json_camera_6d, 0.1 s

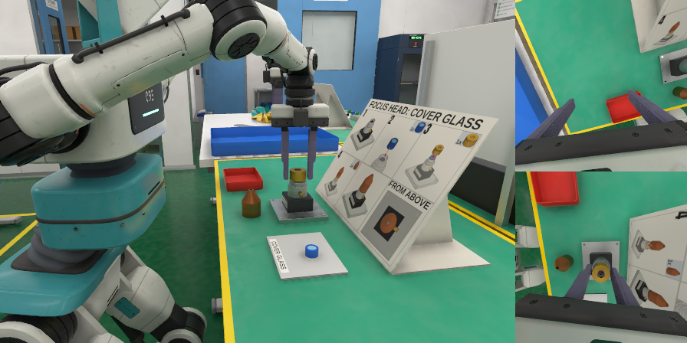R 98 5 794, 1 96 29, 100 -1 -3, 47. L 64 -168 1074, 1 96 29, 0 29 -96, 128. Base. Camera 1139, -1 -96 -29
{"right": {"position": [0.098, 0.005, 0.794], "rotation": [0.026, -0.292, 0.956, 1.000, -0.007, -0.029], "gripper": 0.047}, "left": {"position": [0.064, -0.168, 1.074], "rotation": [1.000, -0.013, -0.002, 0.002, 0.292, -0.956], "gripper": 0.128}, "base": [0.000, 0.000, 0.000]}

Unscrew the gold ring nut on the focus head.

{"right": {"position": [0.098, 0.005, 0.795], "rotation": [0.048, -0.293, 0.955, 0.999, 0.001, -0.050], "gripper": 0.025}, "left": {"position": [0.064, -0.168, 1.074], "rotation": [1.000, -0.013, -0.002, 0.002, 0.292, -0.956], "gripper": 0.128}, "base": [0.000, 0.000, 0.000]}
